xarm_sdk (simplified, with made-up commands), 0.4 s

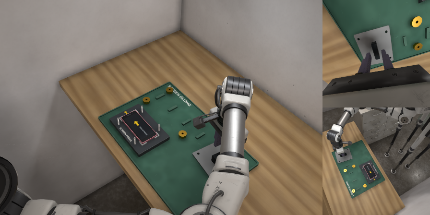R 787 82 65, -1 1 -100, -6 100 1, 30. Base. Camera 399 -345 819, 29 62 -73, 91 -41 1
arm.set_servo_cartesian([787.3, 82.3, 65.2, 179.6, -0.6, -176.8])
arm.set_gripper_position(233)
base.move(0.0, 0.0, 0.0)

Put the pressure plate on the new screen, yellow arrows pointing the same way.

arm.set_servo_cartesian([789.2, 80.5, 58.8, 179.7, -0.3, -175.8])
base.move(-0.1, -0.1, 0.0)
